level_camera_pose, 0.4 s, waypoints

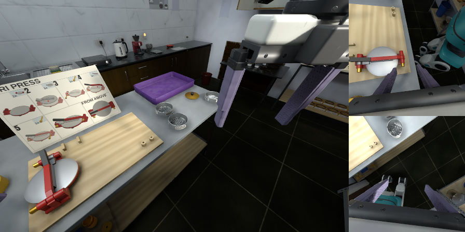R 164 166 182, 0 100 0, 100 0 5, 128. L -424 341 54, 47 88 11, 65 -25 -72, 70. Base. Camera 480, 0 66 75, 100 0 0
R541541295500600500600500505128 L394585263547588511565475428070 B500500500

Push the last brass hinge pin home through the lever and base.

L394584263547588511565474429070
